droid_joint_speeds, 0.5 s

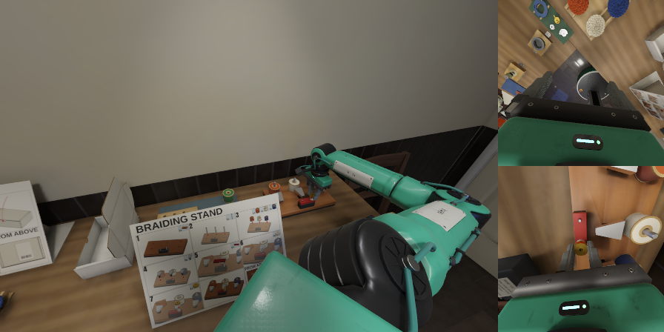R joints 121 121 -122 98 -106 87 100, 255 -738 91, 0 0 -100, 88 -47 0, 25. L joints 113 51 -101 89 104 -97 38, 624 336 376, 0 0 -100, 0 -100 0, 110. Torso joints 734. Base. Head -53 35. Camera 107 -72 683, 49 -65 -58, -80 -60 0

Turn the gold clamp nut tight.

[0.21, 0.07, -0.06, -0.01, -0.12, 0.13, 1.93, 1.00, 0.00, 0.00, 0.00, 0.00, 0.00, 0.00, 0.00, 0.00, 0.002, 0.000, 0.000, 0.000, 0.00, 0.00]
